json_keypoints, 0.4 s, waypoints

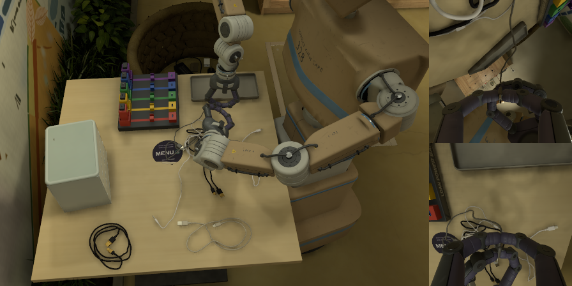R 360 -71 94, 8 4 -100, -94 34 -6, 0, tips 0 -6 131, 0 6 131. L 366 -56 104, -49 -84 -26, 64 -54 54, 1, tips 0 9 129, 0 -9 130. Base. Camera 685 730 1124, -20 -53 -82, -94 34 1
{"right": {"points": [350.2, -75.4, 213.5, 369.3, -74.3, 94.6, 350.6, -67.6, 93.4], "thumb": [0.0, -6.1, 130.5], "index": [0.0, 5.8, 131.3]}, "left": {"points": [424.5, 44.0, 134.7, 372.8, -61.9, 109.7, 359.3, -50.6, 98.3], "thumb": [0.0, 8.9, 128.6], "index": [0.0, -8.7, 129.8]}, "base": [0.0, 0.0, 0.000]}

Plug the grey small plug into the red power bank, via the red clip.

{"right": {"points": [350.1, -75.7, 213.3, 369.1, -74.6, 94.4, 350.3, -67.8, 93.1], "thumb": [0.0, 0.9, 124.0], "index": [0.0, -6.7, 121.3]}, "left": {"points": [424.5, 43.6, 135.3, 372.6, -62.0, 109.6, 359.5, -51.1, 99.1], "thumb": [0.0, -11.9, 111.7], "index": [0.0, 23.5, 100.8]}, "base": [0.0, -0.1, 0.000]}
